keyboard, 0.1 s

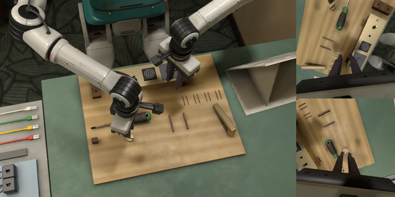R -35 1018 401, 0 100 0, -32 0 -95, 18. L 112 1003 569, -1 100 0, -67 0 74, 29. Base. Camera 1904, 2 89 45, 100 -3 0

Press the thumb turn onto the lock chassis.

R> d1 f1 L> d21 r4 s16 q8
